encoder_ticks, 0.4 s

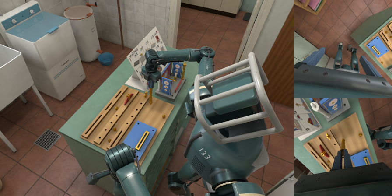R joints 90 109 -83 119 -87 96 -34, 266 -494 221, 1 0 -100, -70 72 -1, 7. L joints 132 38 -102 103 -55 97 -117, 391 144 400, 0 0 -100, 0 -100 0, 110. Torso joints 436. Base. Camera 331 391 1108, -3 -66 -75, -100 5 -1
3076,3286,1106,3405,1063,3144,1665,7,3553,2475,882,3214,1425,3150,722,110,436,0,0,2048

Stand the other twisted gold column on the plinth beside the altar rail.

3094,3484,1112,3421,1065,3169,1482,0,3553,2476,882,3215,1425,3149,722,110,436,0,0,2048
